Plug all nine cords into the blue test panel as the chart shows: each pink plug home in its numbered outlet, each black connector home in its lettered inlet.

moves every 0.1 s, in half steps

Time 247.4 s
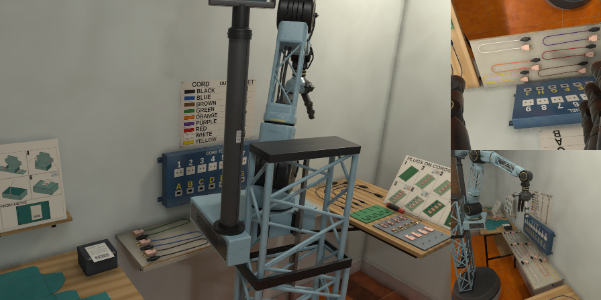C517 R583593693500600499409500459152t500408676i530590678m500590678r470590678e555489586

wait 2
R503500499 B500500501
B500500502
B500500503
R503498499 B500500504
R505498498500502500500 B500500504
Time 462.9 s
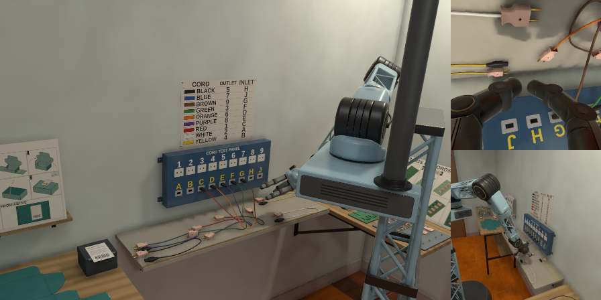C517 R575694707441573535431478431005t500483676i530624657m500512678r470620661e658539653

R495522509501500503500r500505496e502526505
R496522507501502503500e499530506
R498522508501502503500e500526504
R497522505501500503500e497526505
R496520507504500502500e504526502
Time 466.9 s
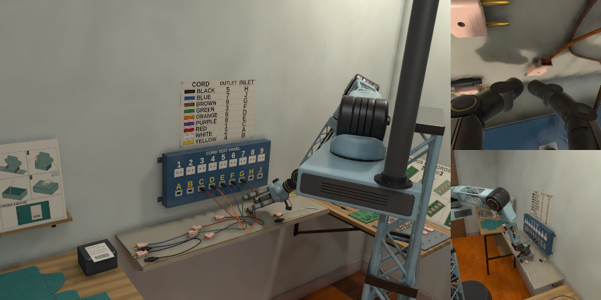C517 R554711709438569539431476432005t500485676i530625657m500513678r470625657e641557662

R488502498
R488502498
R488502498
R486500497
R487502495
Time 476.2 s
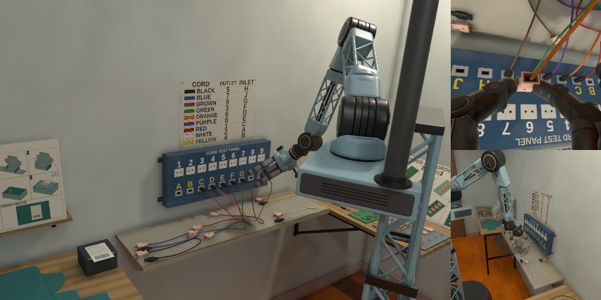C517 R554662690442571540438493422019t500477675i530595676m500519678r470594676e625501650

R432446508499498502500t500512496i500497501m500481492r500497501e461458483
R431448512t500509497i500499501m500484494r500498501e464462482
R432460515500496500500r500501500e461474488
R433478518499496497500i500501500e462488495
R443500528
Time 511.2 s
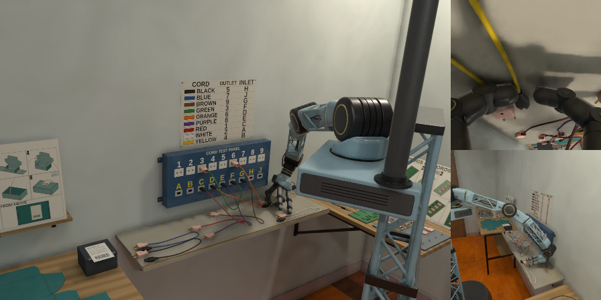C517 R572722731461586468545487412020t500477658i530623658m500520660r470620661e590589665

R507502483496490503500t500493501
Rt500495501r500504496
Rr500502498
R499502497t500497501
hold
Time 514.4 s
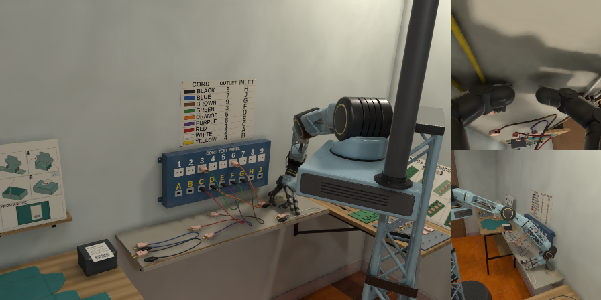C517 R578722727464584459560486421025t500474657i530619662m500522660r470625657e594594664

Ri500506494
Rt500497501i500507493
Rt500498501i500507492
Rt500499501i500505495
Rt500500501i500503497
Rt500501502
Ri500503497
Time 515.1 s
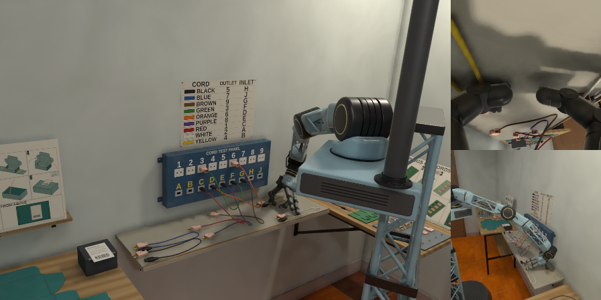C517 R578721728464584459559487421026t500473658i530619662m500522660r470625657e594594664

Rt500502501i500503497
R499504497i500503497
Rt500502501i500503497
R499502497t500502500i500507494m500499500
R497490496t500501499m500498499
R494478499500502500500t500504497i500505495m500493497r500496503
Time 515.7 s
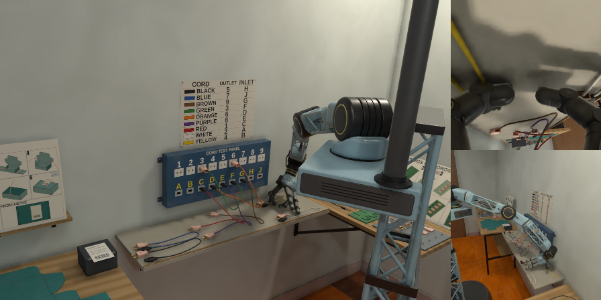C517 R578720728464584459559487421023t500475658i530621660m500521660r470625657e593592664

R485476506502506501500t500507496i500498501m500488495r500493506
R479482513502510501500t500501500i500503497m500501501r500501499
R476490514502512501500t500500501i500503497
R476492514504512502500t500498502i500505496
R484496507
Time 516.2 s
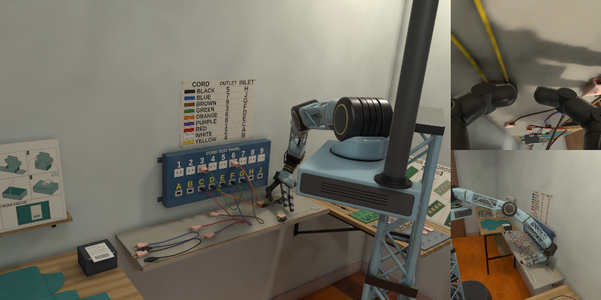C517 R572717731459584465552489415020t500477658i530618663m500520660r470624657e591586665

hold
Ri500505496
Ri500505496
R500500500500504500500t500499500m500501500
R498500499501514498500t500497500m500503500e500474504
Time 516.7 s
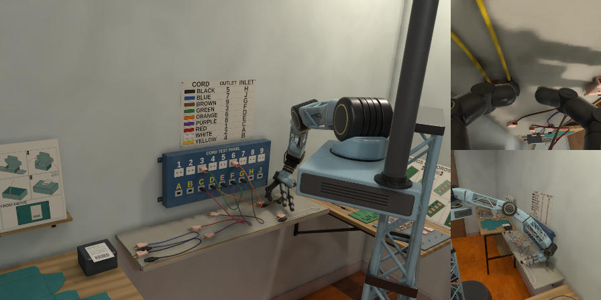C517 R572717731459584466550489414021t500477658i530623658m500521660r470625657e591586665

R496500500501526494500i500502498
R491498500500534491500
R490500497500536491500
R489498499500536491500
R491498500501536489500
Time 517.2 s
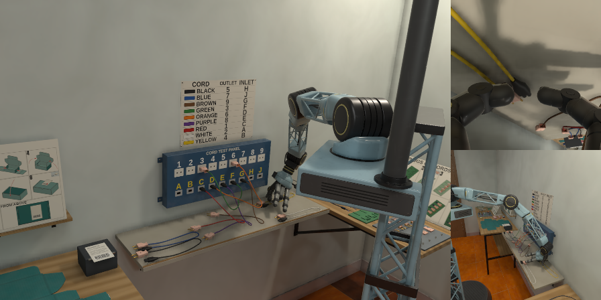C517 R570717731456588480519487403027t500474658i530623659m500524660r470625657e586573667

R491500500501536489500e482452499
R489502499502534492500e483458498
R488510500502532492500e481472497
R487518499501528494500e483490498
R485522498502520496500
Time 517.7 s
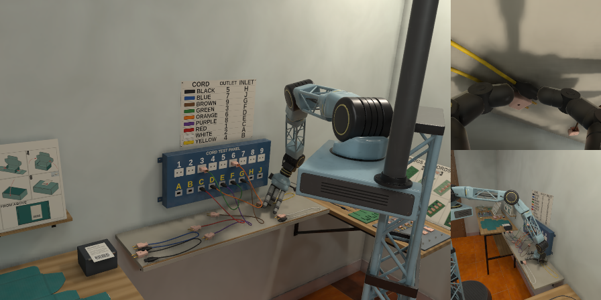C517 R567720732459591494489488401027t500474658i530623659m500524660r470625657e582565666

R484518496502512496500
R481510489501506498500
R482502483
R495500479496498500500
R512498479492496498500
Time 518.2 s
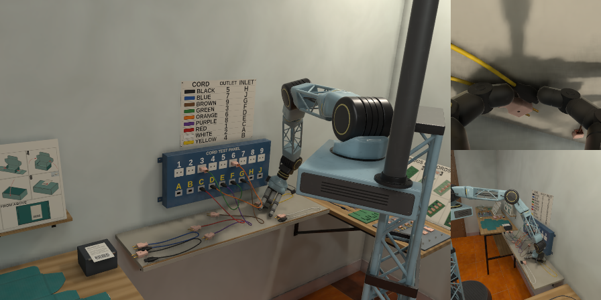C517 R564722728460591494485487402027t500474658i530623659m500524660r470625657e578564666

R522500478489494499500
R524498477491492500500
R525500475493488501500
R526500478494484499500
R526502478494482499500
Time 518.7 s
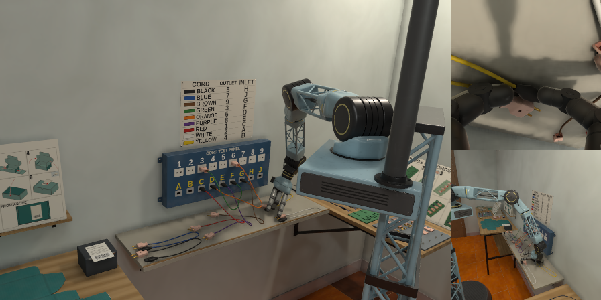C517 R570721722462591484496481402027t500474658i530623659m500524660r470625657e579565666

R525502480496484500500
R517502486497490501500
hold
hold
hold
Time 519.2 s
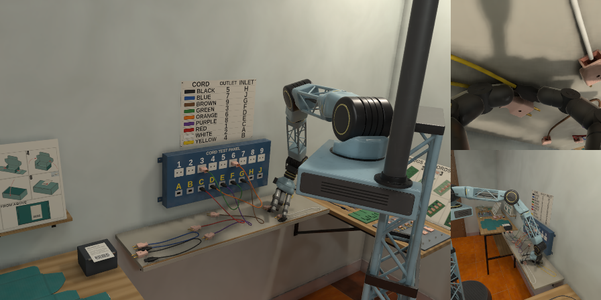C517 R573721720463591481502480402027t500473658i530623659m500524660r470625657e580565666

R499502502497486501500t500502500m500499500
R500502504496472503500
R499504506497466505500t500502501
R502504505499464506500
R500504504497462505500e513540498
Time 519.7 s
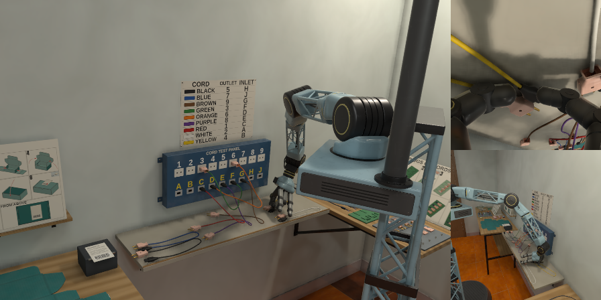C517 R574721721466589471528480406024t500476658i530623659m500523660r470625657e581571666

R499504506497462505500t500501501i500502498m500498500
R497504505499462506500t500501500i500501499m500497499r500499501
R498504504500462509500t500502499i500499501m500494498r500495504
R498504504499464511500t500503498i500497502m500494497r500493506
R499504502499464511500t500498500i500503497m500501501r500501499
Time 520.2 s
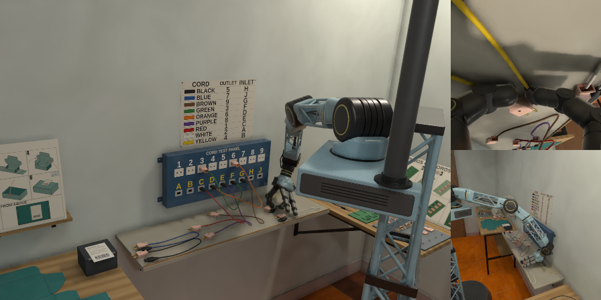C517 R574721722471587459560483422015t500479657i530620661m500517658r470620661e584582665

R496502500500466509500t500497501m500504502
R489504494499472506500
R484502487500482504500t500497501
R483502481498488504500t500498501
R481502480498492504500
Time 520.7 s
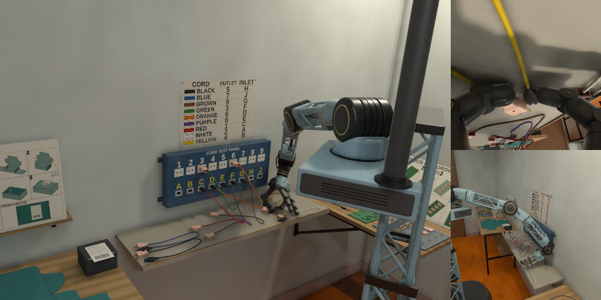C517 R571722719475585454575486435023t500476657i530624657m500522660r470624657e583586664

R481502480499492502500
R487502486
hold
hold
hold
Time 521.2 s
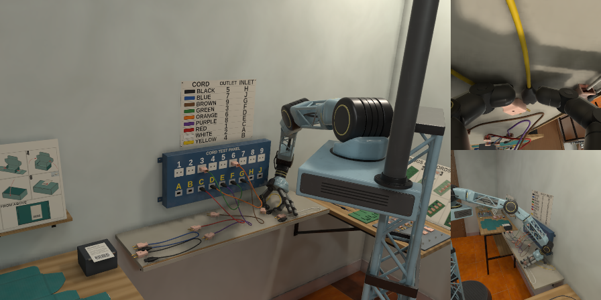C517 R569722717476585453577487437023t500475658i530624657m500522660r470624657e580585664

Rt500500502
hold
R499496497498498499500t500498502m500501500
R499488493498492499500t500497501
R499486490497486501500
R498490487497480501500t500499499m500501500
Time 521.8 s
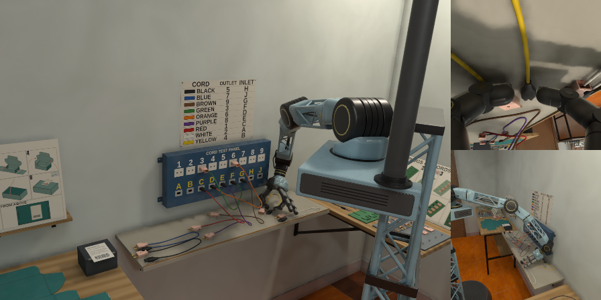C517 R569720716478584451580486442026t500474659i530625657m500523660r470624657e579583664

R498498487497482501500t500501499
R498500495
R499500497500498500500
R500498500
hold
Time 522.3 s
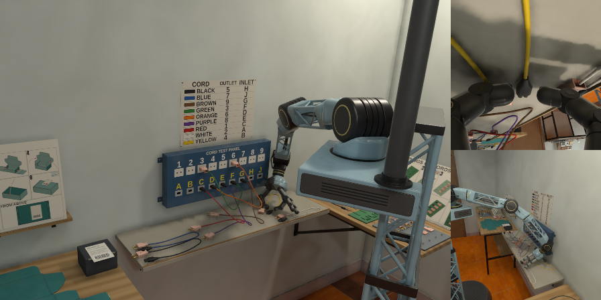C517 R569719714482584449584486448026t500474658i530625657m500523660r470624657e577584664

hold
R501506498498496504500
R502512496493492508500
R502514496493492508500
R502512496494494506500
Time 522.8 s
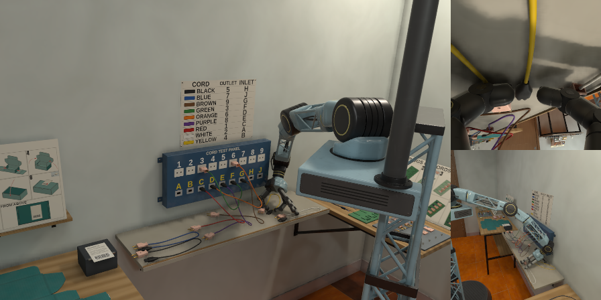C517 R569721714481581445587488452026t500474658i530625657m500523660r470624657e580590663

hold
R502504496499498502500
hold
Rt500503500m500496500
Rt500505500m500495500
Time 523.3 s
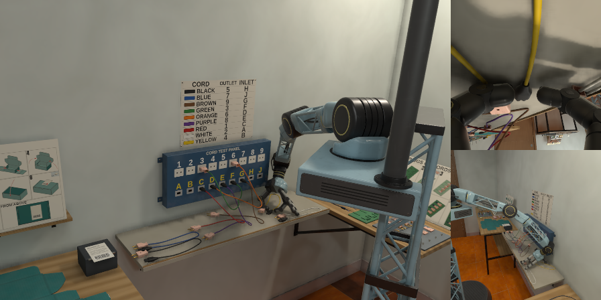C517 R569721714481581444588489454025t500475658i530625656m500523660r470624657e581593663

Rm500495500
Rt500504500m500495500
Rt500503500m500495500
Rt500503500m500495500
Rt500499499m500499499
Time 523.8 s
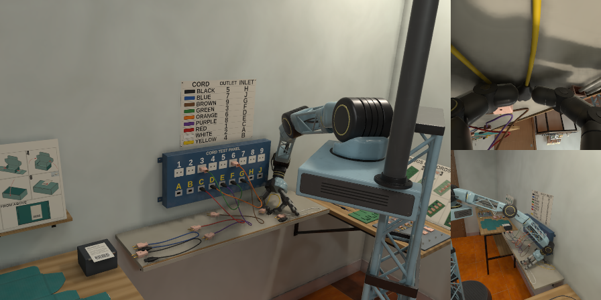C517 R569721714481580444588489454014t500479658i530625656m500517661r470624657e581593663

Rt500505497i500496504m500490495r500497503
Rt500511494i500493506m500482489r500494505
Rt500515492m500477485r500493506
Ri500493506m500477486r500492506
Ri500493506m500477486r500492506
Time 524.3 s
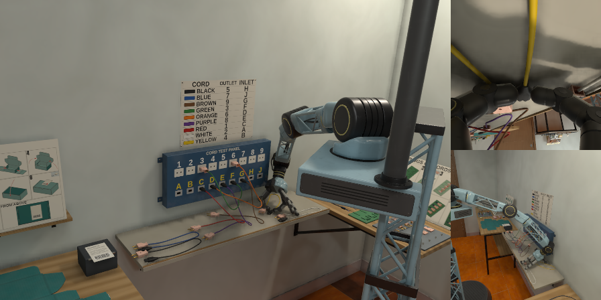C517 R570721714481581444588488454014t500479658i530624658m500516660r470618663e581593662

Ri500493506r500492506
Rr500492505
Ri500493506m500477486r500492505
Rt500516491r500492505
R500498496i500493506r500492505
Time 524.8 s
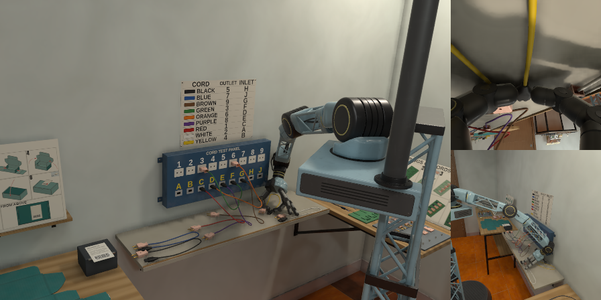C517 R570721714482581444588488454014t500479658i530623659m500516660r470606671e581593662

R507484488i500492506r500492505
R510472482i500492507m500476486r500493503
R512466482i500492506
R511466483i500492505r500497501
R510470485i500492505r500498501
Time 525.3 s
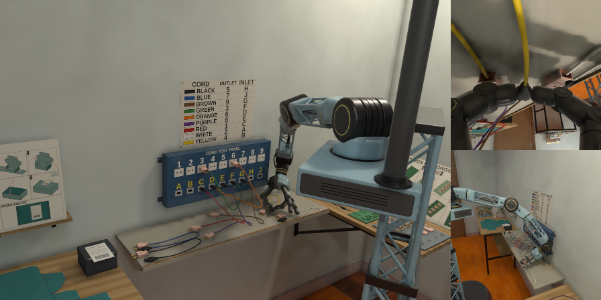C517 R572715710481581444588489454014t500479659i530612667m500516661r470596675e578579664

R506478489i500492505
R503490495i500492505
Ri500492504
R500500500498500499500
R500500500
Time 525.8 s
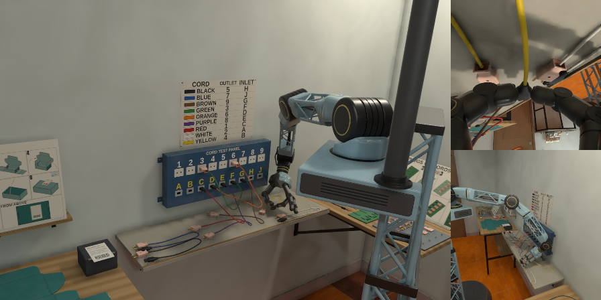C517 R573712708481580444588489454014t500479659i530599674m500516661r470595676e577575665

Ri500496502
R499488490500504500500
R496466477502512501500
R493444464503518504500e476404498
R494428453503524504500e470390492
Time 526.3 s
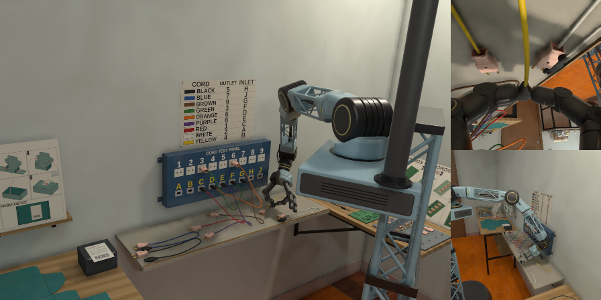C517 R572706704475581446584490447014t500479659i530596676m500516661r470595676e574564665

R494422449502528501500e473384487
R493418446502528501500e488380484
R492416445501528503500
R490418444501530503500
R485426441501532503500
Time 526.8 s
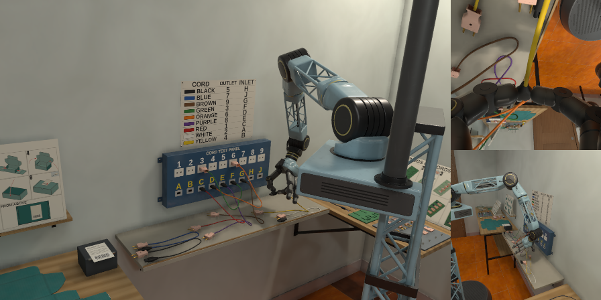C517 R570684690460581458567494426014t500479659i530595676m500516661r470595676e571531660

R477438439499534502500
R471452441499536502500
R466464442499536502500
R463474443499536502500
R460480444497536501500
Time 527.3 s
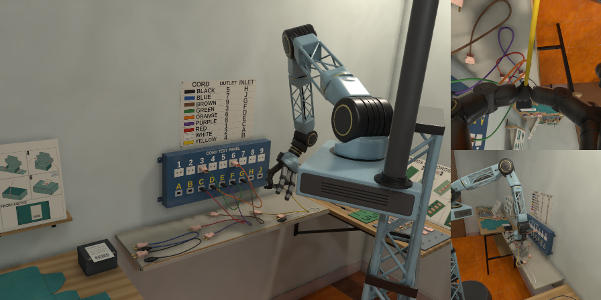C517 R561672674447581474538495408014t500479659i530595676m500516661r470595676e573510652

R460482444498536499500
R458484445500536500500
R459484443500538500500
R459484443499538502500
R459484443499536502500
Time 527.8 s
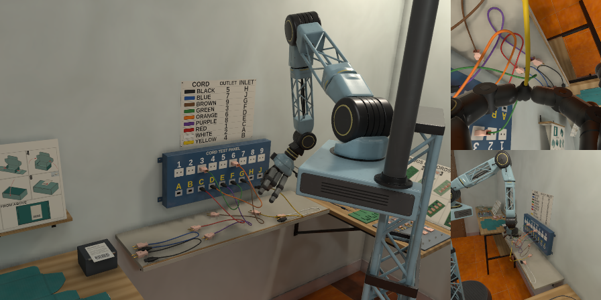C517 R549668660442581494503495400014t500479659i530595676m500516661r470595676e573498646

R457484442500536500500
R452484442500536500500
R446486440500536500500
R438486443500534500500
R429488442500530500500
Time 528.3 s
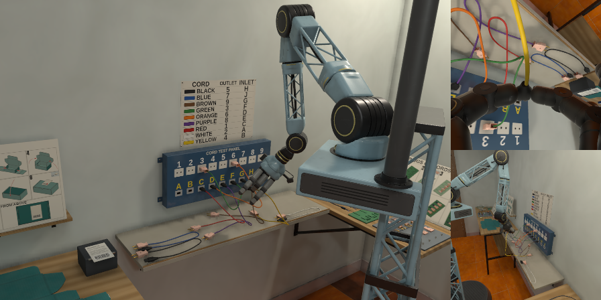C517 R537664646443581512473495404014t500479659i530595676m500516661r470595676e562492638

R421492445500528500500
R414492448500524500500
R413492450500520500500
R412492452500518500500e422492434
R412494452500520500500e425492429
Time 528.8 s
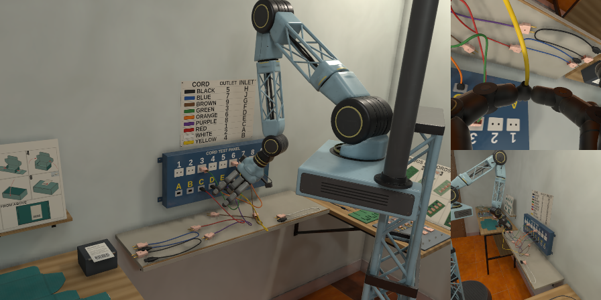C517 R513662631447581525450494414014t500479659i530595676m500516661r470595676e539490622

R412494452500520500500e426492423
R412494449500518500500e430492416
R413492450500518500500e435492411
R413492450501520498500e441492408
R412492452501520498500
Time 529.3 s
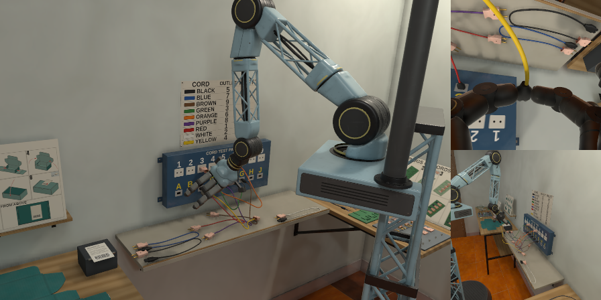C517 R489660619453581535435495424014t500479659i530595676m500516661r470595676e521488600

R413496459500520500500
R416502479500522500500
R432512508500520500500
R471522548500512500500
R506528581e505530557
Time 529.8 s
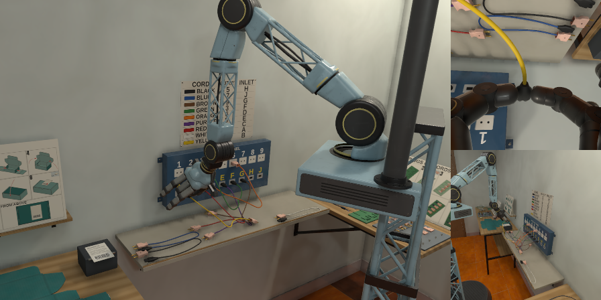C517 R471662618460581542423495436014t500479659i530595676m500516661r470595676e511490586

R525530596500502500500e516530578
R526528594e522530581
R527530588e524532577
R526530590500500500500e526532574
R527532592500502500500e528530570
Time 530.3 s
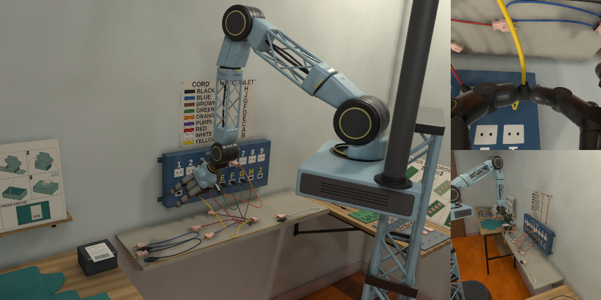C517 R478671642460581543422495437014t500479659i530595676m500516661r470595676e516499606

R521530590e528532568
R515532584e527536563
R506532576e521536553
R490534563e508540539
R479532550e501540528
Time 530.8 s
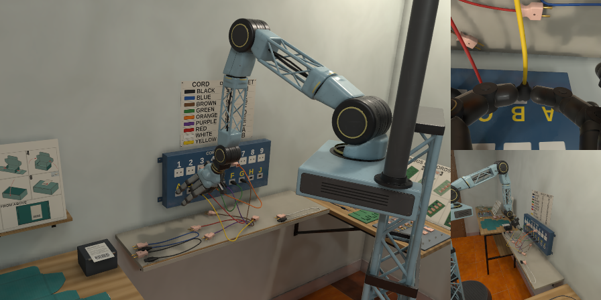C517 R480680664461581543422495438014t500479659i530595676m500516661r470595676e522509621

R477528538e497536519
R481520526e494526511
R490508515e497512505
Re499504502
hold
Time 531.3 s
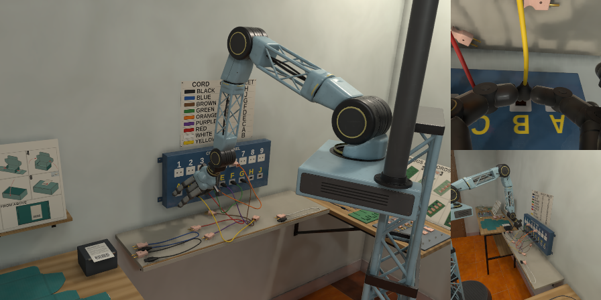C517 R476685670461581543422495438014t500479659i530595676m500516661r470595676e521514623

hold
hold
hold
hold
hold
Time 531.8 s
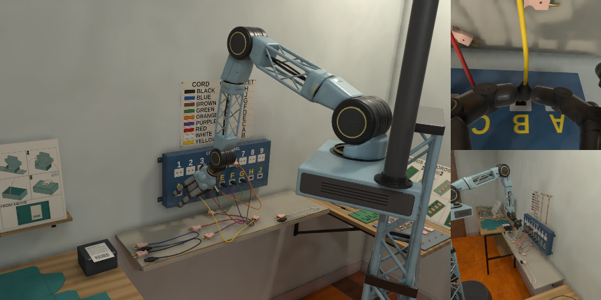C517 R477684670461581543422495438014t500479659i530595676m500516661r470595676e521514623

hold
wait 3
R496500507498498495500
R495498513496496491500
R492496514494494490500
R494496515493494492500
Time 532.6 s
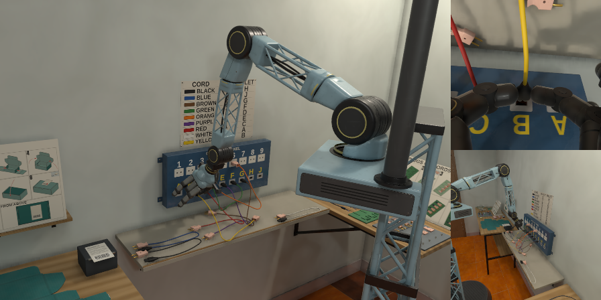C517 R476684672464584540423498436014t500479659i530595676m500516661r470595676e520513623

R493498512496496495500
R493500508
R494500506
R496498507
R497498505
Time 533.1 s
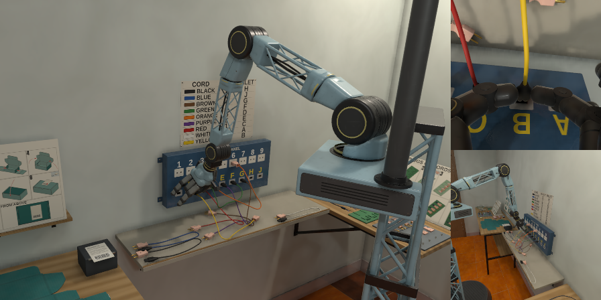C517 R474684674465586538424498435014t500479659i530595676m500516661r470595676e521513624

R497500505
R498500504
hold
hold
hold
R498500504
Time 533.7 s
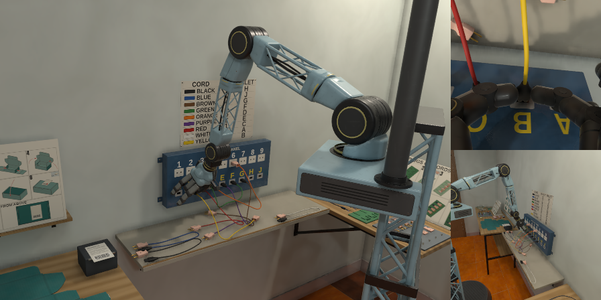C517 R474684675465585538424498435014t500479659i530595676m500516661r470595676e521514624

R496500507
R492500510
R491500511
R491500513
R491502511
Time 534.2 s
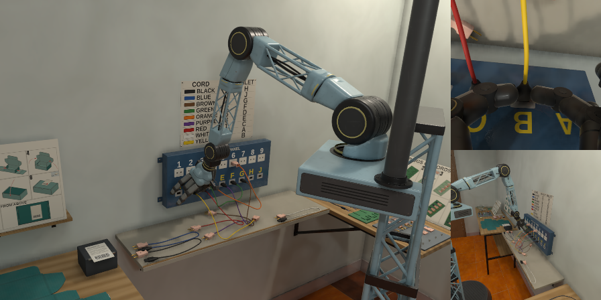C517 R473684676465586538424498435014t500479659i530595676m500516661r470595676e521514624

hold
hold
R493500508
R495498504
hold
hold
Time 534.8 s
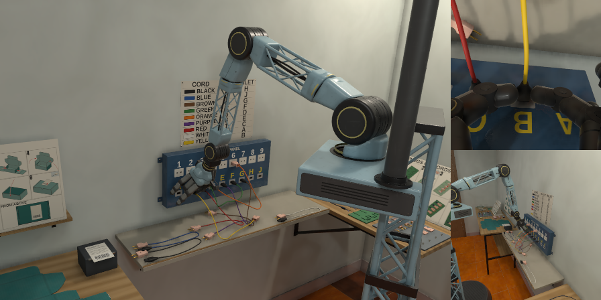C517 R473684676465585538424498435014t500479659i530595676m500516661r470595676e521514624

Rt500515492i500502499m500478487r500503499
Rt500509495i500514492m500488493r500513493
Rt500501498i500523486m500501498r500525484
Rt500498499i500519488m500505499r500523485
Ri500516489m500506499r500518487
Ri500511491m500506500r500509493
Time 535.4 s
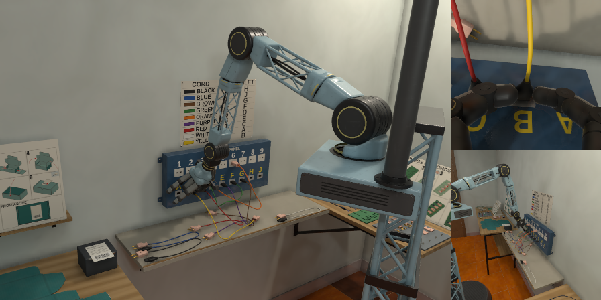C517 R473684677465585538424498435017t500478658i530617663m500519660r470620661e521514624

Rt500498500m500502500
Rt500498500r500502498
Ri500501499
Rt500497501
hold
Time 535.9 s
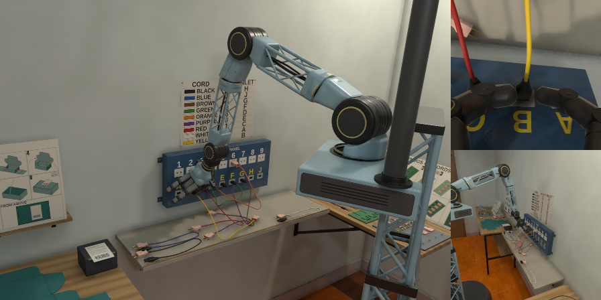C517 R472684677465585538424498435021t500477657i530625657m500521660r470624657e521514624

hold
R502502501497500496500
R503504495495502497500
R503506490493502496500
R504508489493502496500
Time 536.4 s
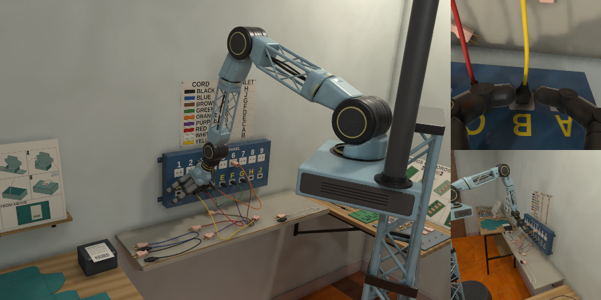C517 R473685675467587537423497437022t500476658i530624657m500521660r470625657e521514623

R503506490495502497500t500499501
hold
Rt500500501
R500500500t500502500m500499500
Rt500506500m500496501
hold
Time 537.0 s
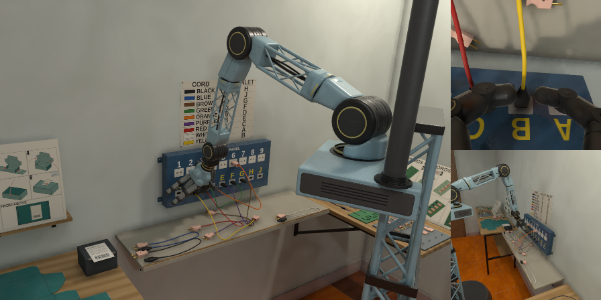C517 R473686674468588535422497437018t500478658i530624657m500519660r470625657e520514623

Rt500501499m500495500
Rt500498500m500495500
Rm500495500
Rm500495500
Rm500495500
